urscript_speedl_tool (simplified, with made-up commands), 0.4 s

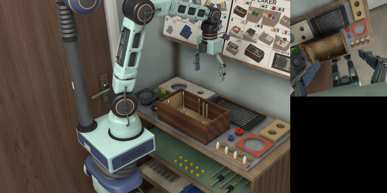R 228 768 1451, 0 100 0, 60 1 -80, 138. Base. Camera 1090, -4 51 86, 100 7 0

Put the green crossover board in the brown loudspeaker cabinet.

speedl(in_tool([0.000, 0.000, 0.000, 0.00, 0.00, 0.00]), a=5)
rq_move(0)
set_base([0.021, -0.069, 0.207])
